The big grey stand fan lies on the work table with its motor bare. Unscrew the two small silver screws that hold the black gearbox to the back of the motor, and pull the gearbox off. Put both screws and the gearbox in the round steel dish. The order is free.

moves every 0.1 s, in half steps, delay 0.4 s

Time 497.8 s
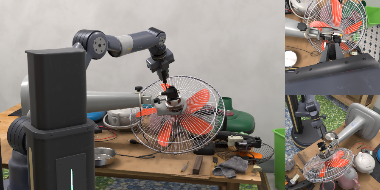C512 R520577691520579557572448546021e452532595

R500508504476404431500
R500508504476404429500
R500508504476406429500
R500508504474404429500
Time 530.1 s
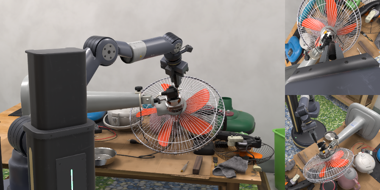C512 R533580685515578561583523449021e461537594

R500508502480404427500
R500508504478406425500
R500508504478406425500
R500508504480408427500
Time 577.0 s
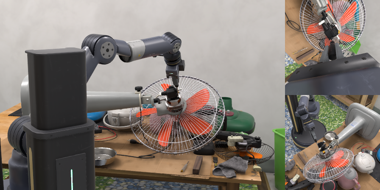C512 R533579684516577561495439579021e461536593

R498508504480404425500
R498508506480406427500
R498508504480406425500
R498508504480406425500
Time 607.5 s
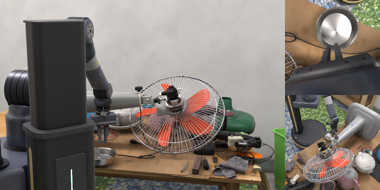C512 R458644676497600500405497469016e440521626

R590460493508558508500
R592460491510558506497
R594460489512558506500
R594460489514556508500
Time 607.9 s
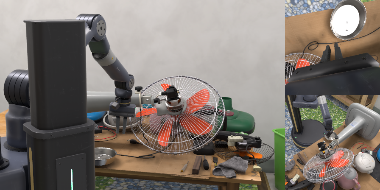C512 R478634676491599506402491515016e452519619

R594458491514556508500
R596456493514558508500
R594454497518560513500
R590452501520560515500
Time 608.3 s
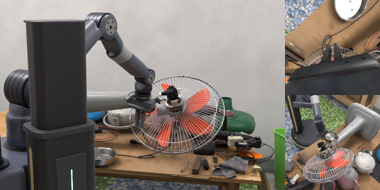C512 R499626674491598519418482554013e462517611

R588446509521560517500
R583440517523560519500
R575432529527558525500
R563426542529554529500
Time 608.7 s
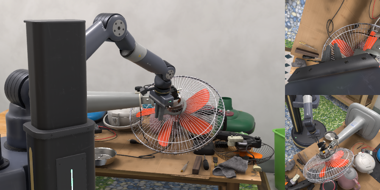C512 R520616674493594534451467581013e470518604

R544422556531546531500
R526424563529538531500
R510458562521524525500
R498498552512512512500
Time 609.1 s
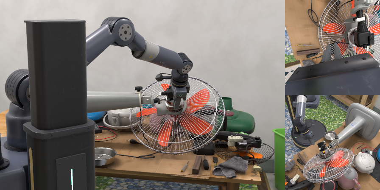C512 R536602680496584554497446584013e476522600

R495520540506504504500
R495520526
R498512510
hold
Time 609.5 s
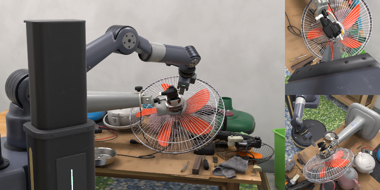C512 R540593693494574567523436573013e479531603

R498498500500500500500
hold
hold
R498498498
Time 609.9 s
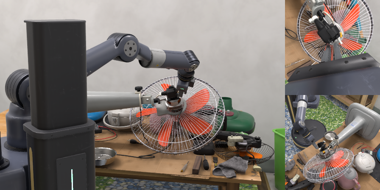C512 R539596696493573568523435572013e479535604

hold
hold
hold
hold
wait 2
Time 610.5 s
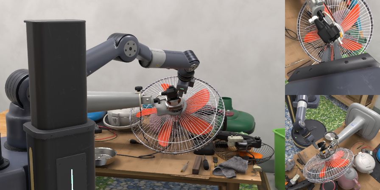C512 R539596696493573568523435573013e479535605

hold
hold
hold
R496498500
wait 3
R496504504
R494508510500498500500
R494510512
R496510510
R496510510
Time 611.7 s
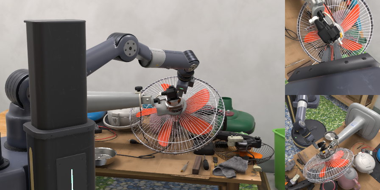C512 R539596697493573568523435572013e479535605

R498508508
R498508506
R498504506
R498502504
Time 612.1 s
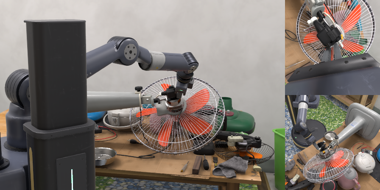C512 R538599699493573568523435573013e479539606

R498502502
hold
hold
hold
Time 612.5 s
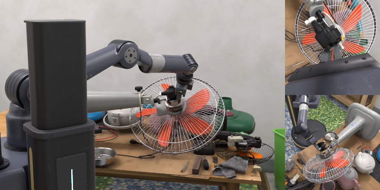C512 R538600701493573568523435573013e479541607

R498498498500500500487
hold
hold
hold
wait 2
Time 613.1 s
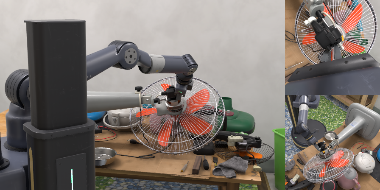C512 R538600701493573568523435573008e479542607

R498496496498496496500
R498494496498490492500
R498494496498488490500
R498496498498490492500
hold
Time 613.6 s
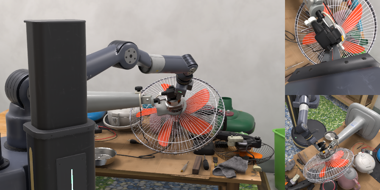C512 R538600701493574567521435573007e479541607

hold
R498498500500500498500
hold
hold
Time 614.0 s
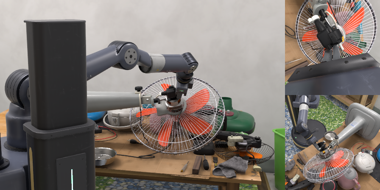C512 R538600700492575566513435575007e479542608

hold
R498494496
R498486488
R501464470
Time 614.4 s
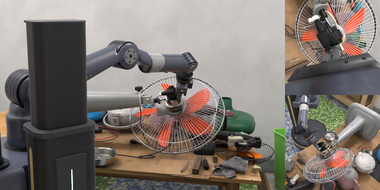C512 R538600700493575566512435575007e479542608

R502450448498498498500
R496486430484494487500
R487536420469488477500
R464562425463482473500
R442564432463478477500
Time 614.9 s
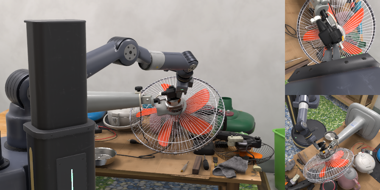C512 R538595696493575566512435575007e478532604

R422560445464476485500
R409554459468476491500
R403546477474480497500
R394542488476482501500
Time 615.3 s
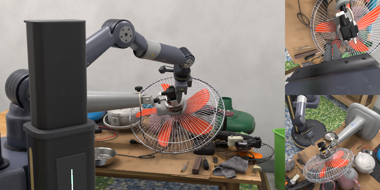C512 R533602680500588548495452587007e472518602

R394538496480484503500
R396536501484486505500
R394536504484488505500
R394536508486490506500
